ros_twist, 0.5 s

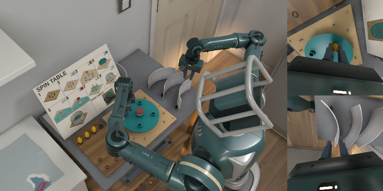R 337 -316 152, 0 0 -100, 99 14 0, 24. L 510 -8 75, 0 0 -100, 66 -75 0, 18. Base. Camera 12 646 1282, 31 -52 -80, -84 -54 2

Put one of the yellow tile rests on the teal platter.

right_twist: {linear: {x: 0.000, y: 0.000, z: 0.000}, angular: {x: 0.00, y: 0.00, z: 0.00}}
right_gripper: {position: 0.024}
left_twist: {linear: {x: 0.000, y: -0.001, z: 0.000}, angular: {x: 0.00, y: 0.00, z: 0.01}}
left_gripper: {position: 0.031}
cmd_vel: {linear: {x: 0.000, y: 0.000}, angular: {z: 0.000}}
